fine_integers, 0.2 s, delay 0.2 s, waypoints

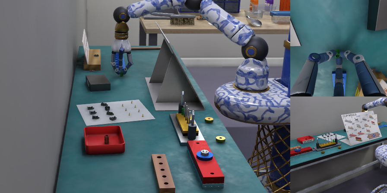R 601 -210 28, 1 0 -100, 78 -63 1, 9, tips 0 -16 147, 8 6 148, -9 7 148. Base. Camera 971 1762 623, -23 -91 -34, -97 23 2
60066,-20956,2834,28315,13471,134,864,0,-1558,14685,830,629,14762,-865,674,14799,0,0,0

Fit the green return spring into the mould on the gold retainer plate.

60082,-20970,4967,28264,13685,175,0,0,-618,14253,438,-129,14418,-522,-189,14454,-1,40,0
